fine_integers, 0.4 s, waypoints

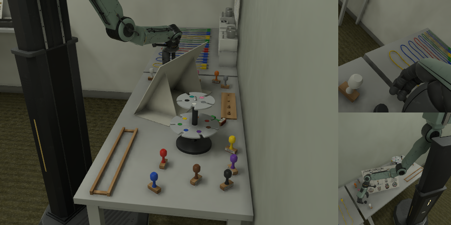R 91 609 69, 0 0 -100, -61 80 0, 59, tips 19 17 149, 31 95 150, 8 95 150, -13 48 80. Base. Camera 1007 -879 728, -46 75 -47, 86 52 0
9097,60883,6868,10025,-29761,-31,5860,1945,1741,14879,3103,9504,15000,825,9519,14973,-1345,4840,7990,0,0,0

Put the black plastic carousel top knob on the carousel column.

8539,60855,3607,9911,-29796,-1,2821,1951,3402,14885,3105,7798,15004,823,7912,14976,-1346,4847,8021,8,0,0
